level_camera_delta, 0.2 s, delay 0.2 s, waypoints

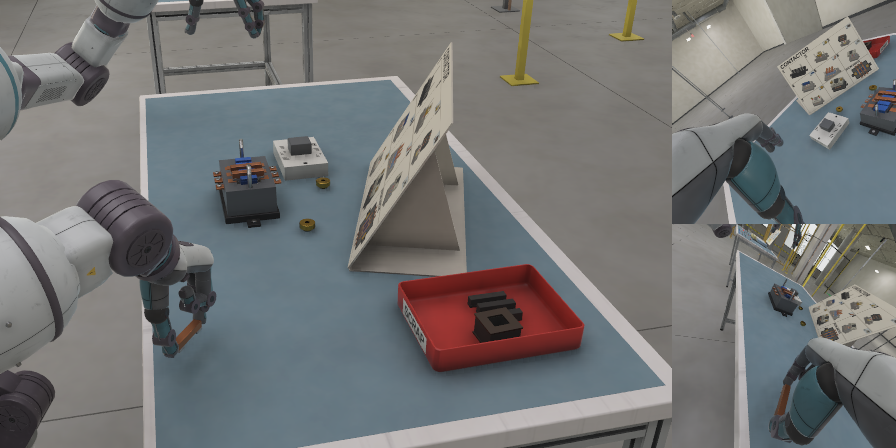R -207 629 842, 1 100 0, 38 -1 92, 33, tips 21 21 153, 22 94 155, 9 54 83. L -247 436 1653, 0 100 0, -99 0 15, 119, tips 21 14 152, 30 -130 154, 6 -130 154. Base. Camera 676, 0 49 87, 100 0 0

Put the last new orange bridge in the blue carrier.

R504472558500513500485t501515498i502486498m500501497 L500500500 B500500500
